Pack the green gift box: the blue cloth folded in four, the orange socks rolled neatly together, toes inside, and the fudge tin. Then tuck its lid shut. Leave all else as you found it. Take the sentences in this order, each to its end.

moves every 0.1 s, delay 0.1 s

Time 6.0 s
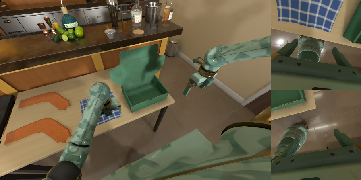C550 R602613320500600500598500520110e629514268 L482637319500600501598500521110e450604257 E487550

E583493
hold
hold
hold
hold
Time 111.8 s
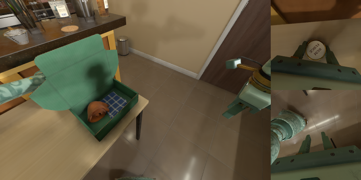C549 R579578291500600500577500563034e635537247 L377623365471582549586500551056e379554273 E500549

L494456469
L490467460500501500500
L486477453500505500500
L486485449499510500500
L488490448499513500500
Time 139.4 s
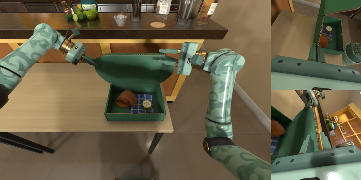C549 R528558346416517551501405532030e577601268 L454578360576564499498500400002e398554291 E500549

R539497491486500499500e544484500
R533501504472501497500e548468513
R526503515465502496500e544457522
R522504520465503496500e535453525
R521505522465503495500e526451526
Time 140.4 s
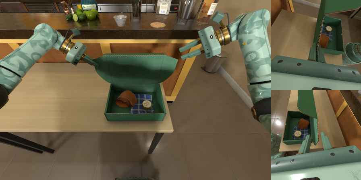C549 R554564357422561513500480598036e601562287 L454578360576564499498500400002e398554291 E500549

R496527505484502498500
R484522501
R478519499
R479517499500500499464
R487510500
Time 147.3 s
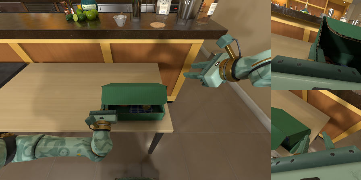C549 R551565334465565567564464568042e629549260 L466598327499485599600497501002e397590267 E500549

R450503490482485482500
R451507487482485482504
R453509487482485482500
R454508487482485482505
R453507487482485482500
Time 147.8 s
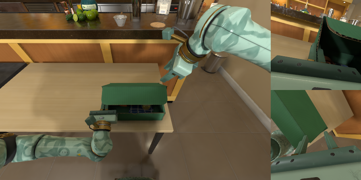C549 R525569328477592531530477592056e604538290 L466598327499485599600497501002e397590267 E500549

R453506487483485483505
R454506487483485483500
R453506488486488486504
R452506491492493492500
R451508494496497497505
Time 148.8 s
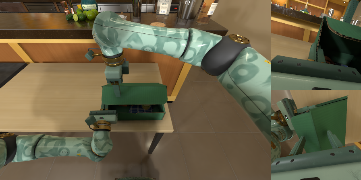C549 R484583322501600498503502600073e553535303 L466598327498485599600497501002e397590267 E500549

R501509505495501501500
R500503503
hold
R501501500501500500497
R501501500501500500496
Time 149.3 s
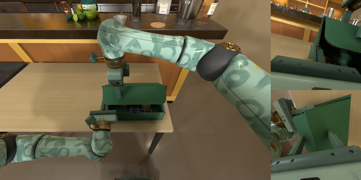C549 R484586323500600494503506600071e552537303 L466599327498485599600497501002e397590267 E500549

hold
R500501499499500501503
hold
R500501499500500500500
hold
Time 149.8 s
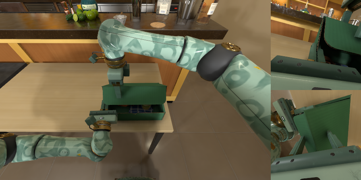C549 R484586323500600494503506600070e552537303 L466599327498485599600497501002e397590267 E500549

hold
L500498500501500500526
hold
hold
hold
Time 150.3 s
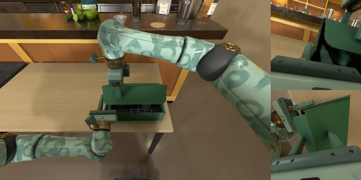C549 R484586323500600494503506600073e552537303 L466598327498484599600497501028e397590267 E500549

L500500491
L500500478
L499500469
L498500467e497507486
L493499474
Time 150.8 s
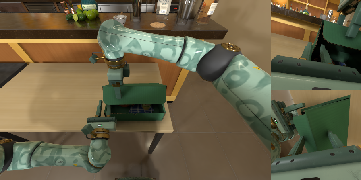C549 R484586323500600494503506600073e552537303 L466598316499485599600497501028e396593262 E500549

L485497483
L475496492
L465496501e470475491
L464499515494502500497e467465496
L471504532481504499500e468457503
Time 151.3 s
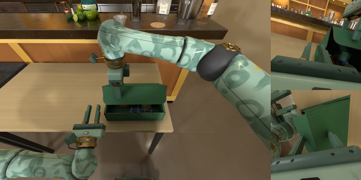C549 R484586323500600494503506600073e553537303 L451597314500488599600497500025e383583257 E500549

L481508544472505499492e475455510
L489510547469506500500e482455514
L493511546468506500492e489458516
L496511545467506499500e496462519
L496510545467506499492e502465523
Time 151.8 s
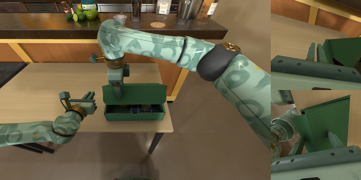C549 R484586323500600494503506600073e552537303 L445604341510547588599494492000e375561265 E500549

L497509544468506499500e508467528
L500509539469508495500
L506507533472511487500
L510504527476511481500
L511502525478510480500e516498519
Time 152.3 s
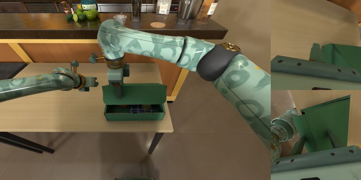C549 R484586323500600494503506600073e553537303 L446607359531577556595473484000e381547277 E500549

L513503523480509481500e523517521
L518507520479510480500e533527526
L525508517478511478500e545527531
L534510512480510480500
L540511508484508484500
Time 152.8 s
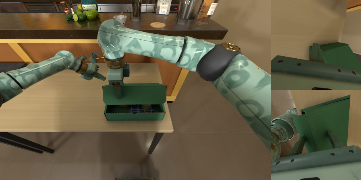C549 R484586323500600494503506600073e553537303 L460610370568572514573433487000e401558292 E500549

L541514502490505490500
L539515497
L529515492
L517511489
L507507491
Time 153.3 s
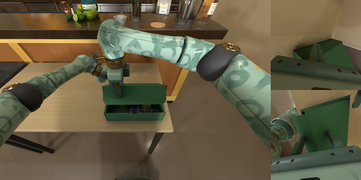C549 R484586323500600494503506600073e552537303 L475617367573568507569428489000e414564296 E500549

hold
L500500499
hold
R500500499501500500496
R501504498505499500500
R501508496510499500496
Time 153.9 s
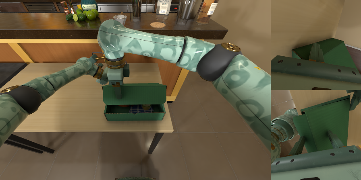C549 R484586323500600496503504600069e553538303 L476618366573568508569428489000e413565295 E500549

R502512496514499500500
R501514496517499500493
R501513498517500500500
R500513498517500500497
R500512499517500500500
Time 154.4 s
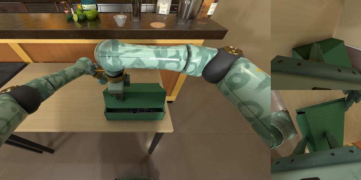C549 R484592322500597523502477597057e557540303 L476618367573568508569428489000e413565295 E500549

R500512499517500500493
R500512499517500500496
R500513498517500500500
R500513498514500500500
R500513497512499500500
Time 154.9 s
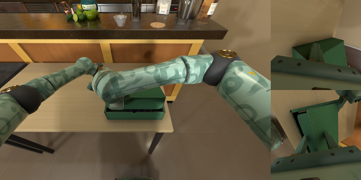C549 R484599320501584554502446584053e555543303 L476617367573568508569428489000e413564295 E500549

R500514497509499500500
R500514497508500500500
R500510497
hold
R501500500500500499500
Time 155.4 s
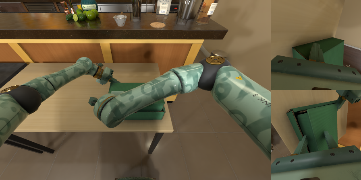C549 R484605319500578563502437578053e553546303 L476617367573568508569428489000e413564295 E500549

hold
R500500500
hold
R500500499499500500509
R500501494490500500500
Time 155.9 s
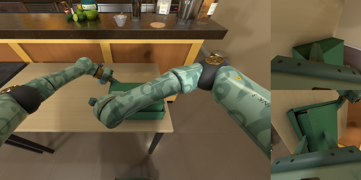C549 R484605319501578563501437578062e552546303 L476617367573568508569428489000e413564295 E500549

R500502489481500500500e509506500
R500503489476500500500e511507500
R500506491476500500500
R500508494478500500500
R500510495480500500500
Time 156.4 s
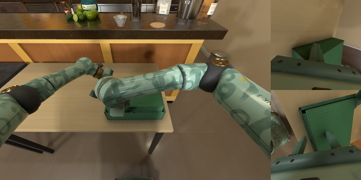C549 R484607315501596528501472596062e556549302 L476618367573568508569428489000e413565295 E500549

R500511496483500500500
R500511497487500500500
R500509499492500500500
R500507499496500500500
R500506499
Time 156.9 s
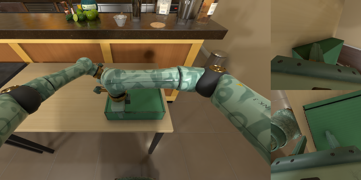C549 R484612314500600507501493600062e556553302 L476618367573568508569428489000e413565295 E500549

R500505500
R500503500
hold
hold
R502482500 L486486503
R505463500 L471473505500500500510
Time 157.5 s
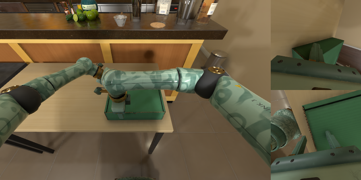C549 R484611313500600507501493600062e556552302 L474616367573568508569428489000e412564295 E500549

R514456501 L462468503501500500508
R525461502 L462471497500500500514
R537472505e535483500 L462474493
R544482506e541491497 L461476489500500500517
R547487506e544494494 L460477487
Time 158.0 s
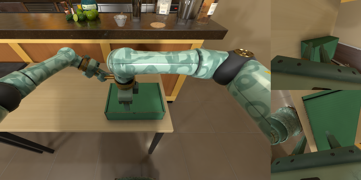C549 R499594315500600508501492600062e571541302 L453601365573568509569428489040e398557290 E500549

R548489506e545495491 L462478487
R549490506e544496488 L476487491
R549490506e542496486 L491495496
R549490506
R548491506
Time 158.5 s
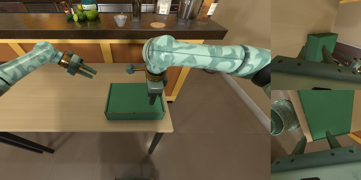C549 R522589318499600508501492600062e595539295 L443595362573568509569428489040e391554286 E500549

R548490506
R545491506
R529494504
hold
hold
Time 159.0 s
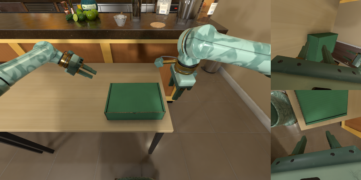C549 R542585321500600508501492600062e608538287 L443595362573568508569428489040e391554286 E500549

hold
R501499499
hold
hold
R500500500499500500500
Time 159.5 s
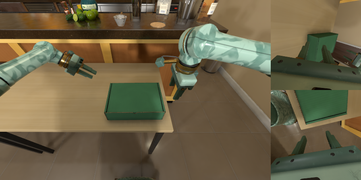C549 R542585321500600508501492600062e608537287 L443595362573568508569428489040e391554286 E500549

hold
hold
hold
hold
R500499499
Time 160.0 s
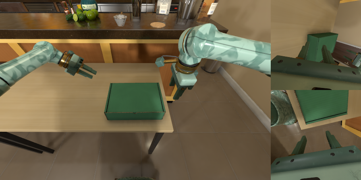C549 R542585321500600507501493600062e608537287 L443595362573568508569428489040e391554286 E500549

hold
hold
hold
hold
hold
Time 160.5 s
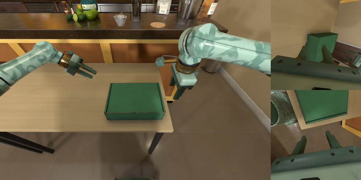C549 R542585321500600507501493600062e608537287 L443595362573568508569428489040e391554286 E500549

done
